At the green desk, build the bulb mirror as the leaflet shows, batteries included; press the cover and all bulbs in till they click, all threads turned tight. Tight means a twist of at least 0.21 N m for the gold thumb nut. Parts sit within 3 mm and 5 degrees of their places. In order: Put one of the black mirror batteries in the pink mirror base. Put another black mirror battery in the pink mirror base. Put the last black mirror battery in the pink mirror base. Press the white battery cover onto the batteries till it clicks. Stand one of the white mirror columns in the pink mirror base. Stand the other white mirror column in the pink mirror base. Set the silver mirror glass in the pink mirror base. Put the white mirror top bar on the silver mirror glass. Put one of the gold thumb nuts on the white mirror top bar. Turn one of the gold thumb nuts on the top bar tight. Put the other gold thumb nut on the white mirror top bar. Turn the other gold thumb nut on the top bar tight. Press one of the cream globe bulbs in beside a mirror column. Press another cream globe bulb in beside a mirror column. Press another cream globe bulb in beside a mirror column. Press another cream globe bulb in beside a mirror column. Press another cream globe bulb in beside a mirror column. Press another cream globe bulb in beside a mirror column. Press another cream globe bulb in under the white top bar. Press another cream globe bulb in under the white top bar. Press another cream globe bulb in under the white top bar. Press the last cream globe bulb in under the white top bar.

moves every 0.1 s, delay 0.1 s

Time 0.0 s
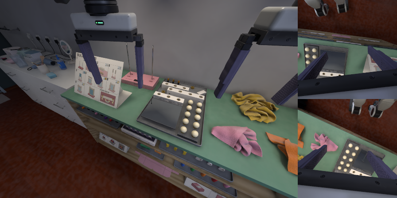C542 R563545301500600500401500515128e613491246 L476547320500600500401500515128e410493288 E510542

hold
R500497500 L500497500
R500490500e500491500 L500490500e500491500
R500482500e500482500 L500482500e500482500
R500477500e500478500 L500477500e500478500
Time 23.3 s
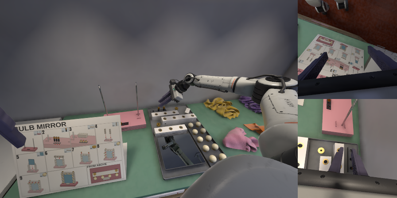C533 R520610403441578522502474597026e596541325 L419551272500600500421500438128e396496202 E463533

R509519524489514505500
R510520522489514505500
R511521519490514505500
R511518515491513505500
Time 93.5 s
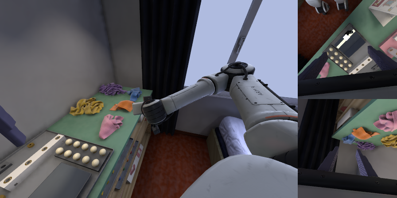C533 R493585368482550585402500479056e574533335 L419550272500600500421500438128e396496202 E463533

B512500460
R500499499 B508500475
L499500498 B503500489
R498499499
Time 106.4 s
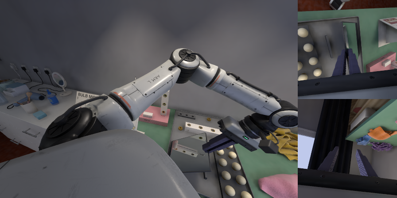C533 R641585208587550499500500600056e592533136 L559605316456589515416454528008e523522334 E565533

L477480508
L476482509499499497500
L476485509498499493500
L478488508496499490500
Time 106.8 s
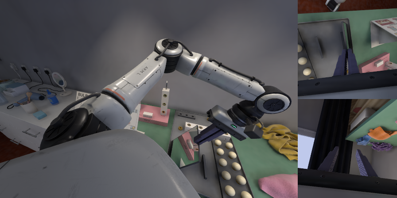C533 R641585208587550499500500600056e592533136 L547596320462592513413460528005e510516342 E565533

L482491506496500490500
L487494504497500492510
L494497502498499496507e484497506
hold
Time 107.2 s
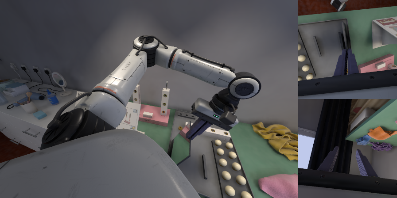C533 R641585208587550499500500600056e592533136 L543594321471595510409470529004e497515348 E565533

hold
hold
hold
L499500500
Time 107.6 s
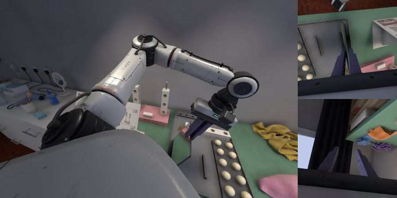C533 R641585208587550499501500600056e592533136 L543595321471595509409470529012e497515348 E565533

L497505500497499501500
L495511499493498503500
L493517499489497504500
L492520498487495504500
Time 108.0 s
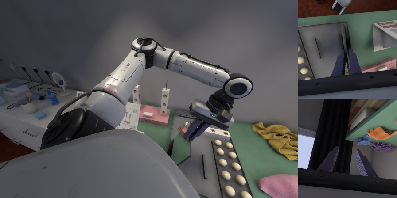C533 R641585208587550499500500600056e592533136 L540600321467594496409470530012e495518350 E565533

L492521498487495505500
L492521498487496505500
L494517498489496503500
L496511499493497502500
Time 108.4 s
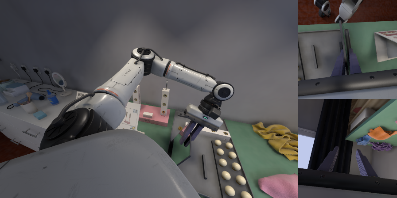C533 R641585208587550499500500600056e592533136 L538608320463590478409469529012e493526353 E565533

L497505499497499501500
hold
hold
L500500501500500500488
hold
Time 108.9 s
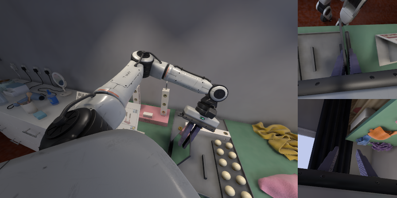C533 R641585208587550499501500600056e592533136 L537608320462589476409469529012e493527353 E565533

L500500500
hold
hold
hold
L500488500
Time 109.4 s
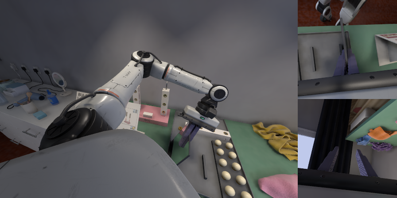C533 R641585208587550499500500600056e592533136 L537608320462589476410469529005e493527353 E565533

L500477500
L501472500e496487498
L500475499
L501484500
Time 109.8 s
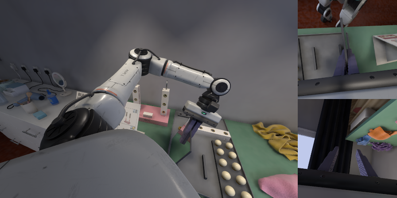C533 R641585208587550499500500600056e592533136 L537598320462590476409470529005e491523353 E565533

L500494500
hold
hold
hold
L498487505502496499500
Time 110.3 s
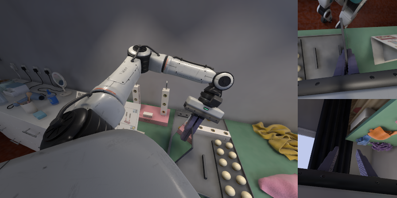C533 R641585208587550499500500600056e592533136 L537597320462590476409469529005e491523353 E565533

L496474511504491498500
L493463517505488495500
L492457522506486493500
L492456526506484492500e462492502
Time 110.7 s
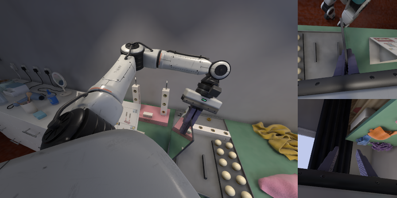C533 R641585208587550499500500600056e592533136 L535583327473594477404475511005e479519354 E565533

L491457527505484492500e465496501
L491459528504485492500e467500500
L492461530504485491500e471501499
L492463531503484491500
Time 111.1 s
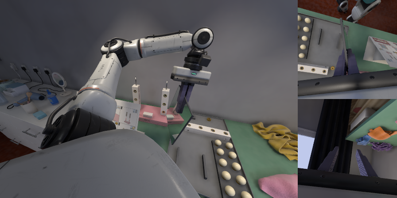C533 R641585208587550499500500600056e592533136 L531567337489597479402486489005e464519354 E565533

L492464532502484491500
L492466533500484491500
L492468534500484492500
L493471535499483492500
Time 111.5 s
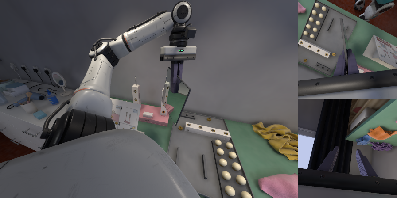C533 R641585208587550499500500600056e592533136 L527550353510598480408502462005e456521353 E565533

L493473534499483493500e490498497
L492475535498483495500e493493496
L492478535497483496500e495490495
L491482535497482497500e497489495
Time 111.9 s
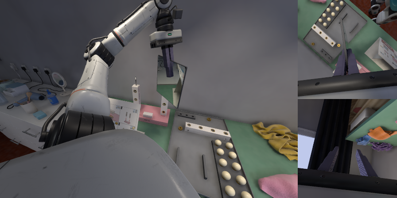C533 R641585208587550499500500600056e592533136 L523541367522596481419507442005e453519352 E565533

L491485536497482498500e500489495
L490489536497482499500e503488496
L488494536496482500500e504490496
L486499537497481501500
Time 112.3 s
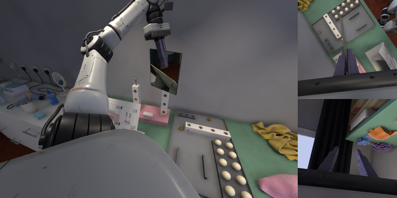C533 R641585208587550499500500600056e592533136 L519535382530594482438505422005e454514351 E565533

L484504539498481502500
L481510541499482502500
L478514541499483502500
L480514533500487502500
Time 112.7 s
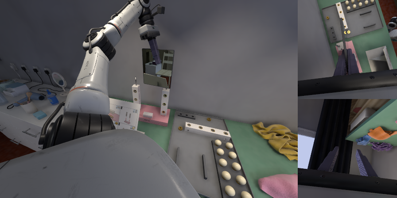C533 R641585208587550499500500600056e592533136 L509539401533593487465499406005e458513351 E565533

L486511523501491502500
L493506512
L498501504
L500499500501500500500
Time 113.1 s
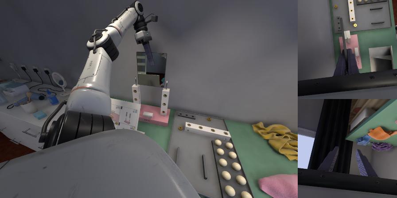C533 R641585208587550499500500600056e592533136 L505543408533594490472499404005e460514351 E565533

hold
hold
L500500497499500498500
L500502494499499497500
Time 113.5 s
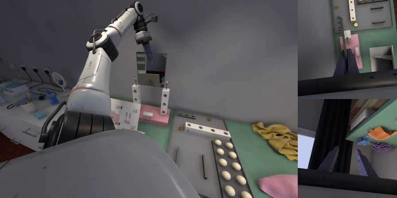C533 R641585208587550499500500600056e592533136 L505543408533594491473500404005e458515352 E565533

L500504495499499497500
L499505498
L498503500
L497501501
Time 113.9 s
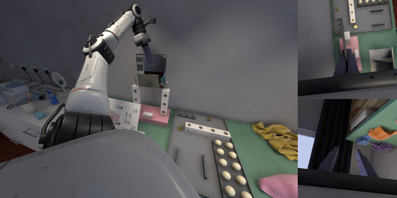C533 R641585208587550499500500600056e592533136 L505545406536593490474500404005e454518352 E565533

L497499502
L499499502
L500499502
L500499502
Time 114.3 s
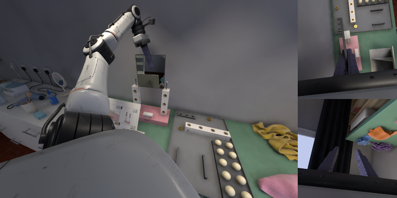C533 R641585208587550499500500600056e592533136 L504545407536593490474500404005e455517352 E565533

L498499501
L496499499501500501500
L496500499
L498500500500499500500
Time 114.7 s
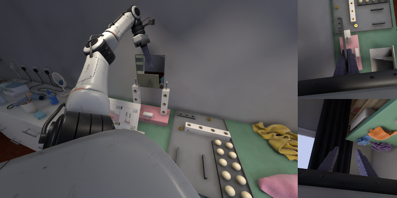C533 R641585208587550499500500600056e592533136 L503546407536593490474500404005e454518352 E565533

L499500500500500500500
L499500498500502501500
L500500499500501501500
L500500501500498501500
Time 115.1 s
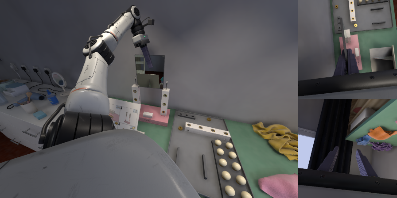C533 R641585208587550499500500600056e592533136 L503546407536593490473500404005e454518352 E565533

L500499500500499501500
L499499498500501501500
L499499499
L500500501500499501500
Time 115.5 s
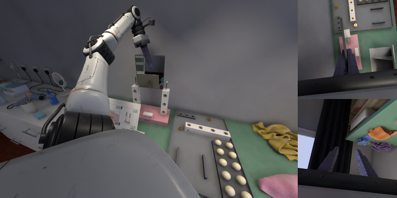C533 R641585208587550499500500600056e592533136 L503546407535593490473499404005e455518352 E565533

L500501501
L501503499501500501500
L502504498501501502500
L503505498
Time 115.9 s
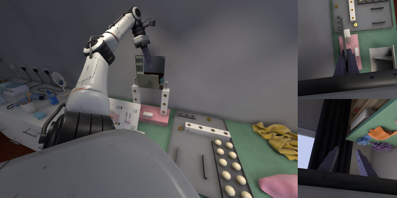C533 R641585208587550499500500600056e592533136 L504548407534594490473500404005e454519352 E565533

hold
hold
hold
hold
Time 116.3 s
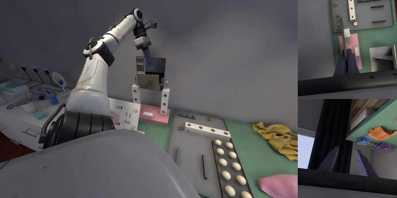C533 R641585208587550499500500600056e592533136 L504549407533594490473499404005e454519352 E565533

hold
hold
L500498499
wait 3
L500511499
L500524499
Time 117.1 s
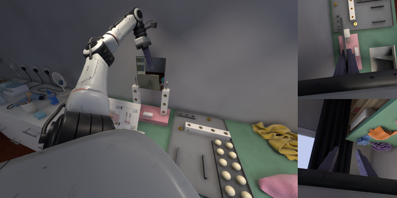C533 R641585208587550499500500600056e592533136 L504550407533594491473500404005e453521353 E565533

L499532500
L499535500
L500537499
L500536499
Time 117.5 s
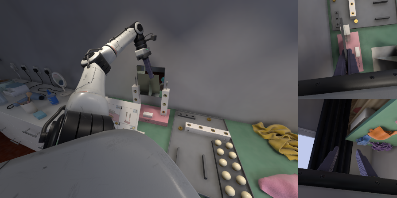C533 R641585208587550499500500600056e592533136 L505566407533594490473500404005e447531353 E565533

L499536500
L499537500500500500500
L500537499
L500536499
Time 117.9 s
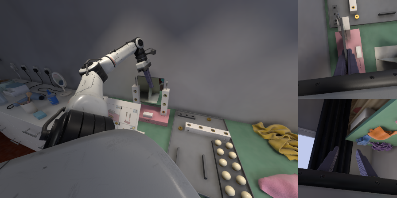C533 R641585208587550499500500600056e592533136 L505585406533594491473500404005e442539352 E565533

L500533499
L499530500
L499522500
L500514499
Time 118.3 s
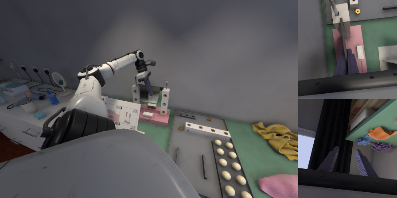C533 R641585208587550499500500600056e592533136 L504596406533594491473500404005e440543351 E565533

L500505499
hold
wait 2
L500500500500500500525
hold
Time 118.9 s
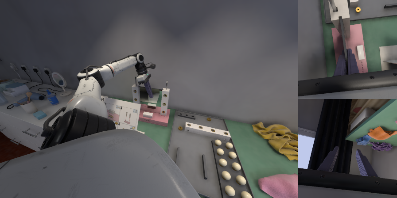C533 R641585208587550499500500600056e592533136 L504598407533594491473500404005e440543351 E565533

hold
hold
hold
hold
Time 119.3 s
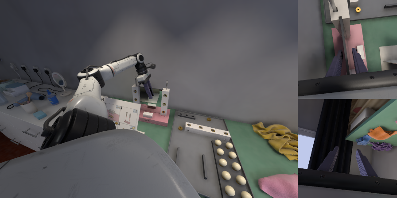C533 R641585208587550499500500600056e592533136 L505598407533594491473500404030e440543351 E565533

L499498500
L495488501
L492476502
L489467503
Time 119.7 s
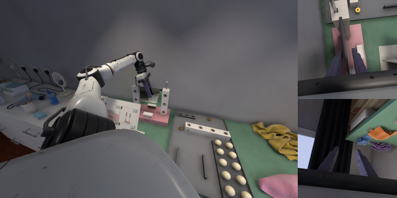C533 R641585208587550499500500600056e592533136 L502591407533594491473500404030e440543351 E565533

L487462504
L486460504
L489460504500500500528
L506462502499503499500
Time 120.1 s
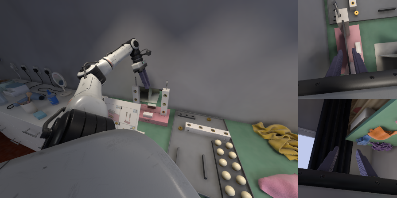C533 R641585208587550499500500600056e592533136 L497574409534593491473500404030e442539352 E565533

L526464499499507496500
L541471495500510494500
L548479491501511492500
L550488486501510490500
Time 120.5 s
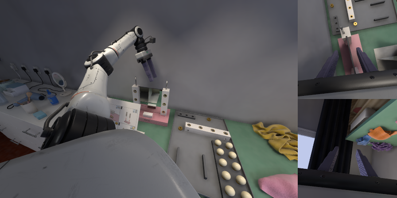C533 R641585208587550499501500600056e592533136 L512563407540591486461503408058e453529355 E565533

L551496482502509489500
L550504480503507490500
L549511479503505491500
L547516478502502491500
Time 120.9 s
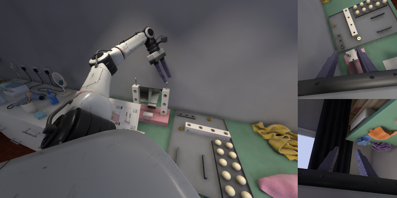C533 R641585208587550499501500600056e592533136 L537565398551584484451513414058e455530355 E565533

L544521478502501492500
L542524479502499494500
L541527480501497496500e504501501
L539530480500496497500
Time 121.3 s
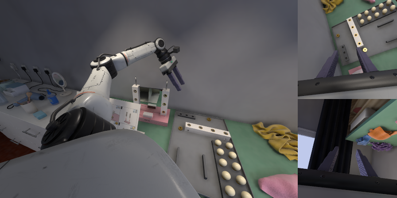C533 R641585208587550499501500600056e592533136 L553574390557581487453519413058e455532356 E565533

L537532480499495498500
L535535481499495499500
L534537481498494500500
L531539481497494501500
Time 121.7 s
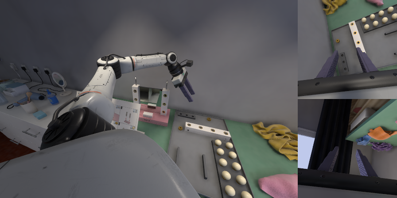C533 R641585208587550499501500600056e592533136 L569588382559580489460517410058e462533357 E565533

L528541481496494501500
L525543480495495502500e526502501
L523544480494496502500
L520544480494496502500
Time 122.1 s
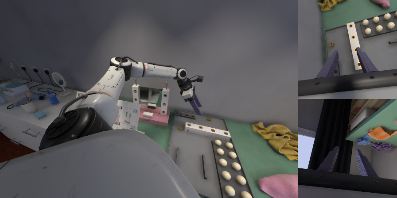C533 R641585208587550499501500600056e592533136 L581607373557581487466509406058e474534357 E565533

L516544481493497502500
L512535484494498502500
L508525488496499502500
L504512494
